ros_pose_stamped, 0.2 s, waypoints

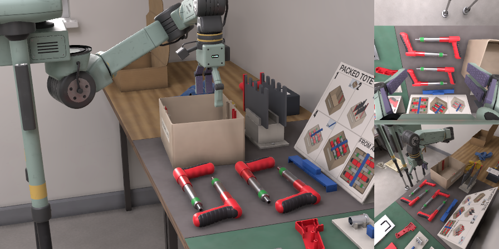R 559 -276 257, 0 0 -100, 0 100 0, 120. Base. Camera 143 -1728 695, 22 92 -32, 97 -25 -4
pose: {position: {x: 0.5589, y: -0.2755, z: 0.2568}, orientation: {x: 0.000, y: -1.000, z: 0.000, w: 0.002}}
gripper: {position: 0.1199}
base: {forward: 0.0000, left: 0.0000, turn_left: 0.000}

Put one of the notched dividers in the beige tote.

pose: {position: {x: 0.5573, y: -0.2752, z: 0.2580}, orientation: {x: 0.000, y: -1.000, z: 0.000, w: 0.000}}
base: {forward: 0.0123, left: -0.0023, turn_left: 0.018}
